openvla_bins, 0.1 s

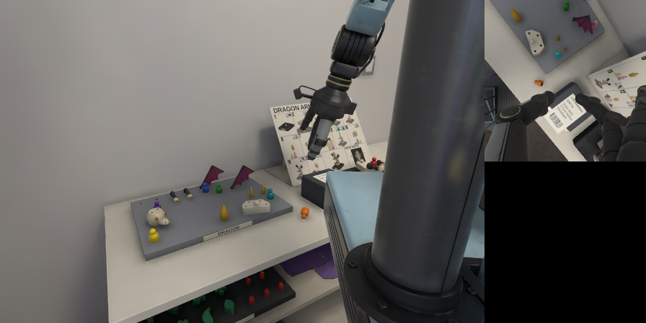R 204 -40 765, -22 85 47, 19 -44 88, 37, tips 0 -31 176, 30 125 157, 0 29 178, -30 125 157. Camera 409, -4 -94 -34

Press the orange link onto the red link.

127 131 126 131 150 139 62 128 128 128 128 128 128 128 128 128 128 128 128
